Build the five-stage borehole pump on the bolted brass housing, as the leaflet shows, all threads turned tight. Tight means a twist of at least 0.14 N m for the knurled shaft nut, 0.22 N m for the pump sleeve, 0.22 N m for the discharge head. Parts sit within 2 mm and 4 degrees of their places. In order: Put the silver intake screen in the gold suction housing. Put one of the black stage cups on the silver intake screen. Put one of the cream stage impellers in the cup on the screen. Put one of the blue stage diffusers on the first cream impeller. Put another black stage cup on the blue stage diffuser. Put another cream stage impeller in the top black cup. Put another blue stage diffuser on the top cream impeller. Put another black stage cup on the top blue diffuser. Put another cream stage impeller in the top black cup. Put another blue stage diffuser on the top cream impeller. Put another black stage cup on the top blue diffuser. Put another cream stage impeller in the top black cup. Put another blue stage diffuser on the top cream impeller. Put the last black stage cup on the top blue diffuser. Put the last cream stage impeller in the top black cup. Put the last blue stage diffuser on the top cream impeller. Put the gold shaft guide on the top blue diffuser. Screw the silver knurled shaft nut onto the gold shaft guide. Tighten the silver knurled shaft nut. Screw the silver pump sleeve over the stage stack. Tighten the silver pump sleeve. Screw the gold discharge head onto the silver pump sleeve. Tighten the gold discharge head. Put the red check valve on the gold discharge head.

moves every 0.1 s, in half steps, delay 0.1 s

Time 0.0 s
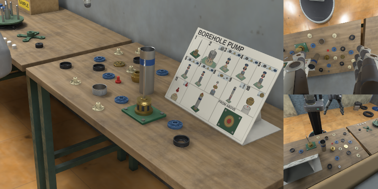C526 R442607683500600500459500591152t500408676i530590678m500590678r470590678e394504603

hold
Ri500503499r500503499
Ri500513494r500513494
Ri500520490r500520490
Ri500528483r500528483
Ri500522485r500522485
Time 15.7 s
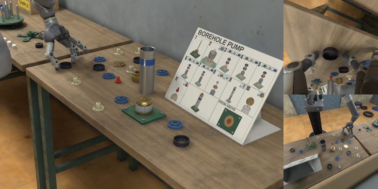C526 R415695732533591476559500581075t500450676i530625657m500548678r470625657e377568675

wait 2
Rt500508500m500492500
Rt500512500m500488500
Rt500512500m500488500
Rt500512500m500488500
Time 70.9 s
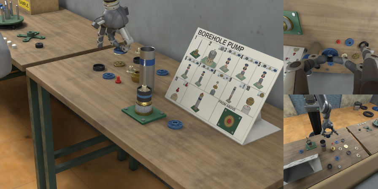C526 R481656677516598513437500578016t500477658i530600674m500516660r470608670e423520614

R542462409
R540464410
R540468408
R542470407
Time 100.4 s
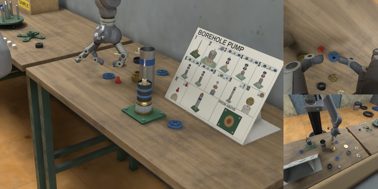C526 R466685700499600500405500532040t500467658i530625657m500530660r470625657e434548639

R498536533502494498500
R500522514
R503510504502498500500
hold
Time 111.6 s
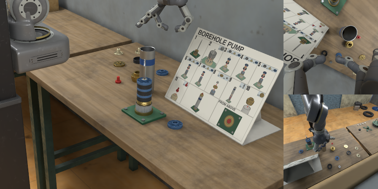C526 R529638680500600500408500539026t500474658i530625657m500523660r470624657e463517631

hold
hold
hold
hold
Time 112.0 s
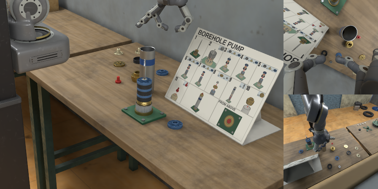C526 R529638680500600500408500539026t500474658i530625657m500523660r470624657e463517630

B500500500
Rt500494506m500507506
Rt500475518m500526517
Rt500454520m500550519
Rt500444512m500556511
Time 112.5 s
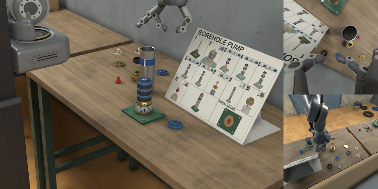C526 R529639681500600500408500539041t500467665i530625657m500532668r470624657e463517630

Rt500456502m500537502
Rt500476498m500521497
Rt500489497
Rt500495498
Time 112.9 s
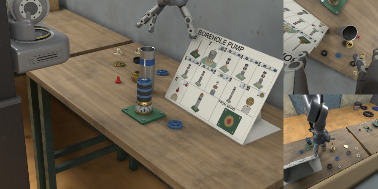C526 R529639681500600500408500539150t500412678i530625657m500585679r470624657e463517630

R500498500t500500499m500498500
R497492506t500510499m500488500
R493484519500502500500
R480486545498504500500t500510499m500490499
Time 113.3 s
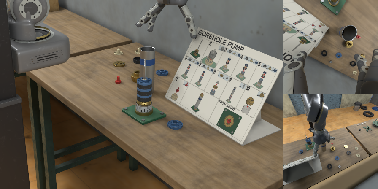C526 R529638681500600500408500539150t500412677i530625657m500585679r470624657e462516631

R469494571498504500500t500508499m500490499
R466514588498506500500t500508500m500489500
R464534592498508500500t500507500m500488500
R466550589498512500500t500507500m500488500
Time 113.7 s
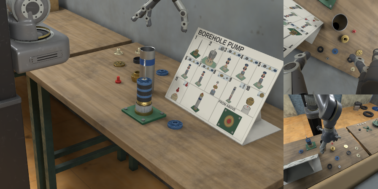C526 R523637695500600499409500542123t500424676i530625657m500570678r470624657e462518637

R467560583500514500500t500507500m500488500
R470570577500516500500t500508500m500488500
R471576571500518500500t500508500m500489500
R467574571502518500500t500509500m500495500
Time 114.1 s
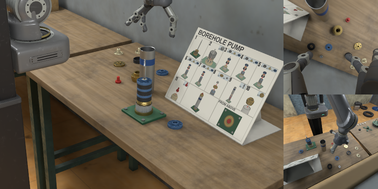C526 R516650714499600497414500552101t500431676i530625657m500556678r470624657e465527651

R464570574504520499500t500509500m500496500
R462566576504518497500t500510500
R462564578502514498500t500510500
R463564580504512497500t500499500m500497500
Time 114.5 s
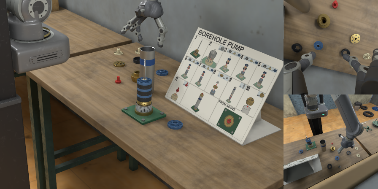C526 R508666730499600498423500564085t500441676i530625657m500550678r470624657e466539665

R466566575504512497500t500501500i500497503m500492500r500497502
R473566564504510497500t500504500i500500501m500499500r500500499
R481562551504508497500t500504500m500502500r500501499
R489546534t500504500
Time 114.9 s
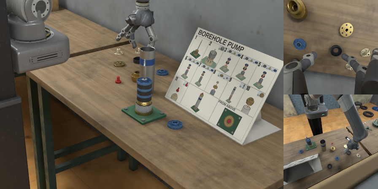C526 R500681747500600499429501571077t500444676i530624658m500545678r470622659e464552678

R494530517502502500500t500503500i500501499
R499514504
hold
hold
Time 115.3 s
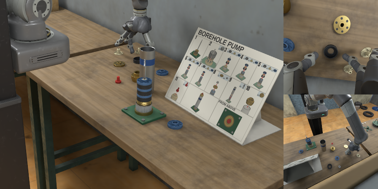C526 R498689752500600500431500572077t500449676i530623658m500548678r470625657e464559682

hold
hold
R500512500
R500522500
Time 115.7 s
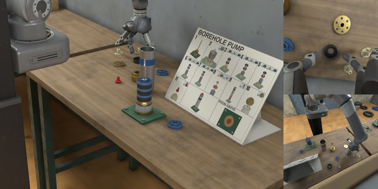C526 R498689752500600500431500572076t500449676i530623658m500548678r470625657e464559682

R498528500
R498524500
R500516500
R500510500
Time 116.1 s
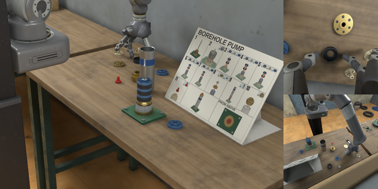C526 R498694752500600500431500572076t500449676i530623658m500548678r470625657e464562683

hold
R500500500
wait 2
Rt500508499m500492500
Rt500512500m500488500
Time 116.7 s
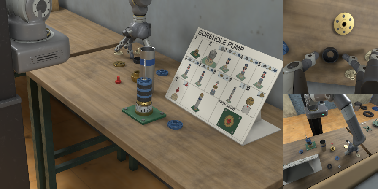C526 R498695752500600500431500572076t500449676i530623658m500548678r470625657e465563683

Rt500512500m500488500
Rt500512500m500488500
Rt500512500m500488500
Rt500504499i500501499m500494499r500499501
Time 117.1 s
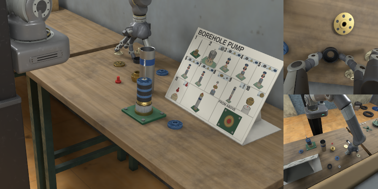C526 R498695752500600500431500572050t500462676i530623658m500535678r470625657e464563683

Rt500506498i500497502m500489497r500493506
Rt500509497i500493506m500484495
Ri500491507m500485496r500492506
Rt500511497i500493505m500484496r500492506
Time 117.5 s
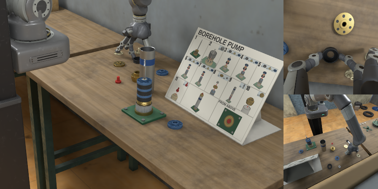C526 R498695752500600500431500572048t500463676i530617664m500534678r470619662e464563683

Ri500494504r500492506
Rt500511498i500493504r500492505
Ri500493505r500492505
R502494500i500492505r500492505
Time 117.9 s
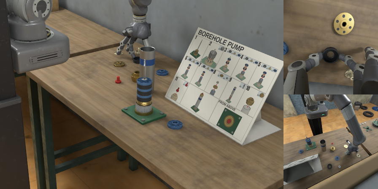C526 R498695752500600500431500572048t500463676i530608670m500534678r470609669e464563683

R501482496r500492505
R506464485i500500499r500492505
R512446468i500500499r500493503
R518434451i500498501
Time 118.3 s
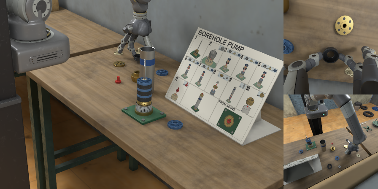C526 R499690749500600500431500572048t500463676i530603673m500534678r470600674e464560681

R518430437i500494503r500497501
R516432429i500494503r500498501
R516434423
R513438419498500502500
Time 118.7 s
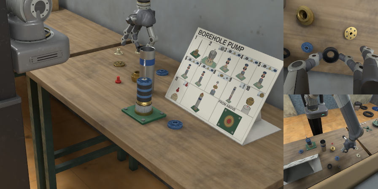C526 R503674735501600501431500572048t500463676i530598675m500534678r470596676e465544671

R509440418i500497501
R507440416e480438444
R502442415
R498444413
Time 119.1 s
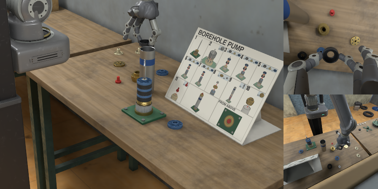C526 R505661717500600501431499572048t500463676i530595676m500534678r470595676e462529657

R498448411
R496450410
R493454408
R493458406
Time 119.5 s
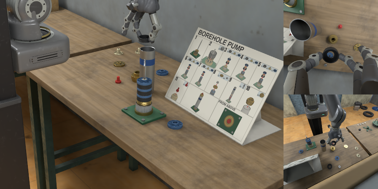C526 R504649697500600501431499572048t500463676i530594676m500534678r470595676e456517643

R495462404
R497468404
R499474401
R502480399
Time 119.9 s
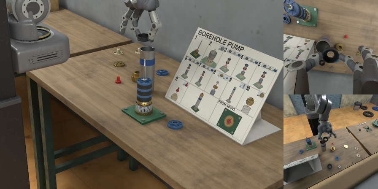C526 R503642676500600501431500572048t500463676i530594676m500534678r470595676e447508629

R502484399
R502488399
R504490398
R504492398
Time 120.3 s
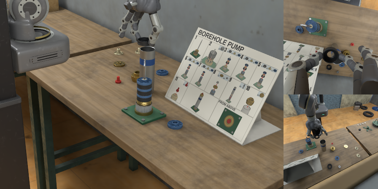C526 R504638653500600501431499572048t500463676i530594676m500534678r470595676e439504620

R502494399
R499496405
R499496417
R499498437
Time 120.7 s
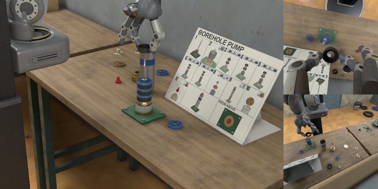C526 R504637632500600501431499572048t500463676i530594676m500534678r470595676e434502614

R499500460
R499500480
hold
hold
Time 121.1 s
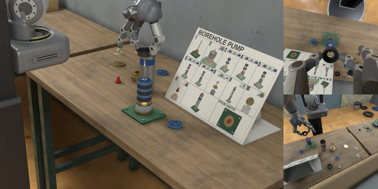C526 R504637624500600500431499572048t500463676i530594676m500534678r470595676e432501612

R500500500
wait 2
R500508500
R502520500
R502538500
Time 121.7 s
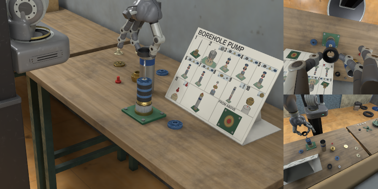C526 R504638624500600500431500572048t500463676i530594676m500534678r470595676e433501612

R500552500
R500564500
R500570500
R500562500
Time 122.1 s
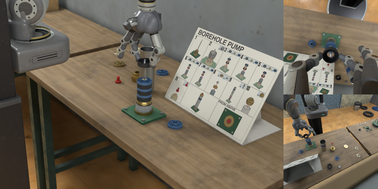C526 R504649624499600500431500572048t500463676i530594676m500534678r470595676e442504613

R500546500
R498530500
R498520500
R500512500
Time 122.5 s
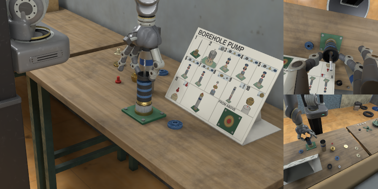C526 R504660624499600500431500572048t500463676i530594676m500534678r470595676e451508614

hold
hold
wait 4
Rt500507499i500502499m500488498r500501499
Rt500495503i500510495m500504503r500509495
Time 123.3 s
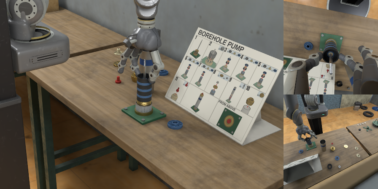C526 R504661624500600500431500572048t500463676i530594676m500534678r470595676e453508614

Rt500468506i500520489m500524505r500519489
Rt500452502i500518489m500547502r500521487
Rt500452497i500516489m500550497r500516489
Rt500468494i500514489r500512491
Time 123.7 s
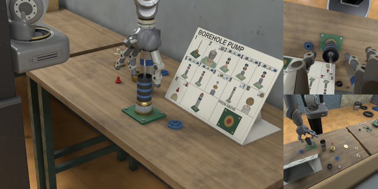C526 R504661624500600500431500572112t500431682i530612666m500566683r470613665e453508614

Rt500486496i500510493
Rt500494498i500506495r500505496
Rt500495498r500504497
R499494504t500505499m500492500
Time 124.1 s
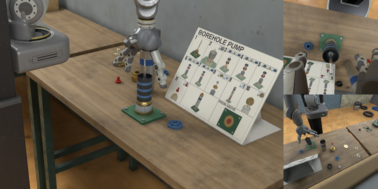C526 R504661624500600500431500572152t500410677i530624658m500590678r470623658e453508614

R497486510t500510499m500488500r500501499
R496474527t500511499m500489499
R493466551t500509499m500490499
R490462576t500508500m500489500
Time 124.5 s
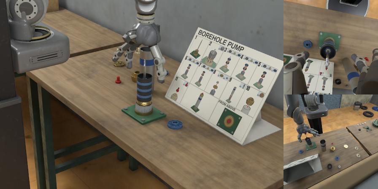C526 R503657628500600500431500572135t500419676i530624657m500577678r470624657e450507615

R488462590t500507500m500488500
R487464595t500507500m500488500
R485470597t500507500m500488500
R485474599t500507499m500488500
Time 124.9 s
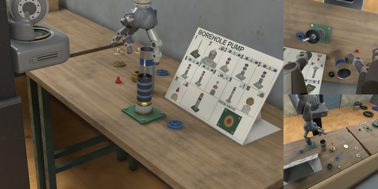C526 R500649648500600500431500572113t500427676i530624657m500563678r470624657e443505620

R485478599t500508499m500488500
R484482601t500508500m500488499
R484488601t500509500m500488493
R484494601500500502500t500510500m500488488
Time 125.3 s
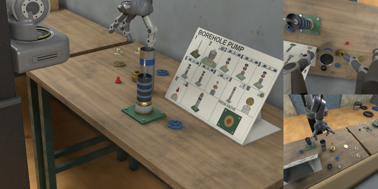C526 R497644670500600499431500572090t500436676i530624657m500549677r470624657e442505626

R482498601t500510500m500487484
R479506600500500500500t500510500m500489489
R477516598t500510499m500496494
R477526596t500511492m500497498
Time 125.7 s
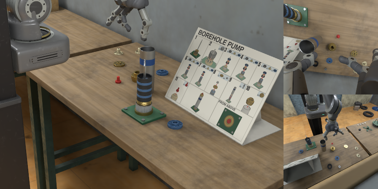C526 R493645693499600498431500572063t500446676i530624657m500533661r470624657e445509636

R479532594t500512487m500497499
R476540592t500512484e515538565
R476546588t500512488e511542567
R476550586t500504499i500499501m500497499r500499501
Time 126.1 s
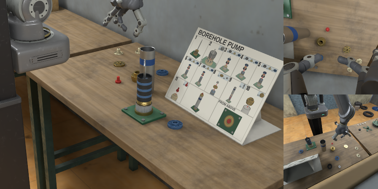C526 R487653714499600498431500572045t500462662i530624657m500530660r470624657e450517649

R477554582t500496504i500501500m500499500r500501500
R477556582t500499499m500501500
R479554584t500501496m500501500
R479552584t500504496
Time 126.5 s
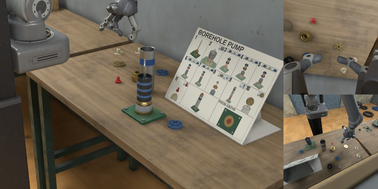C526 R482665733499600498431501572042t500463660i530625656m500529660r470625656e452528665

R481552585
R482550587t500503500
R484548589
R486546591504500497500
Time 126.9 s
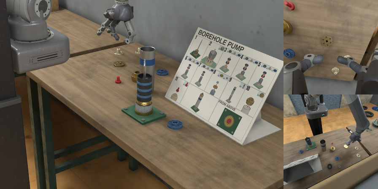C526 R477676752499600498431501572039t500467658i530625656m500529660r470625656e452543679

R486544591
R489542584
R494538574
R497530555
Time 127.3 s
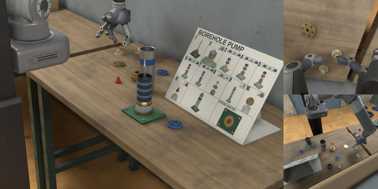C526 R474686771500600499431501572038t500468658i530625656m500529660r470625656e450562691

R498522533
R502514514
hold
hold
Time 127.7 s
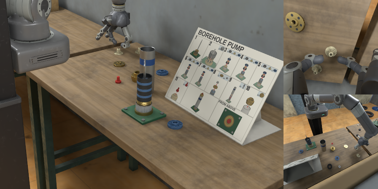C526 R474691778500600499431501572038t500468658i530625657m500529660r470625656e448573696

hold
hold
hold
R498512500t500505500m500495500
R498524500
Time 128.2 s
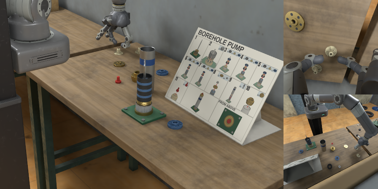C526 R474690778500600500431500572038t500468658i530625657m500529660r470625656e448573696

R498528500
R498524500502498500500t500503500m500495501
R498516500t500503500
R500510498500500500500t500503500m500495500
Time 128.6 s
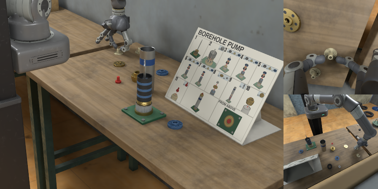C526 R473696778500600500431500572029t500472658i530625656m500524660r470625656e449576696

Rt500504500m500494500
Rt500504500m500494500
R500500500t500504500m500495500
Rt500504499m500494499
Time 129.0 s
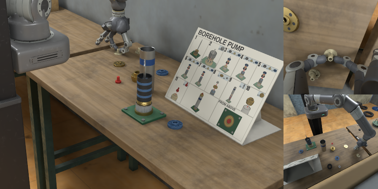C526 R473697778500600500431500572019t500476659i530625656m500518660r470625656e449577697

Rt500504499m500494499
Rt500505499m500495500
Rt500501499i500499501m500499499r500499501
Rt500502498i500495504m500496497r500496504
